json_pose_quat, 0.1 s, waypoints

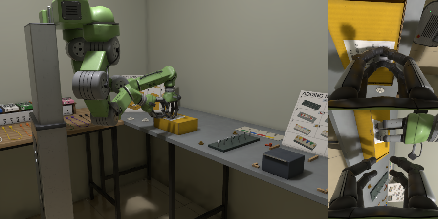R 488 72 152, 87 15 -47, 46 7 88, 30, tips 18 -23 146, 18 23 147, -18 23 146, -18 -23 146. L 586 165 85, 2 0 -100, -98 -18 -2, 0, tips 18 4 146, 18 -6 146, -18 -5 145, -18 4 145. Base. Camera -270 -1326 510, 47 86 -22, 88 -48 -1
{"right": {"position": [0.488, 0.072, 0.152], "rotation": [0.330, 0.555, 0.654, 0.396], "gripper": 0.030, "thumb": [0.018, -0.023, 0.146], "index": [0.018, 0.023, 0.147], "middle": [-0.018, 0.023, 0.146], "ring": [-0.018, -0.023, 0.146]}, "left": {"position": [0.586, 0.165, 0.085], "rotation": [0.005, -0.768, 0.641, -0.008], "gripper": 0.000, "thumb": [0.018, 0.004, 0.146], "index": [0.018, -0.006, 0.146], "middle": [-0.018, -0.005, 0.145], "ring": [-0.018, 0.004, 0.145]}, "base": [0.000, 0.000, 0.000]}

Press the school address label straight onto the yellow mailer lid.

{"right": {"position": [0.488, 0.072, 0.151], "gripper": 0.029, "index": [0.018, 0.022, 0.146], "ring": [-0.018, -0.022, 0.147]}, "left": {"position": [0.581, 0.166, 0.077], "rotation": [-0.005, -0.767, 0.642, 0.001], "thumb": [0.018, -0.017, 0.133], "index": [0.018, 0.026, 0.126], "middle": [-0.018, 0.024, 0.127], "ring": [-0.018, -0.025, 0.127]}}
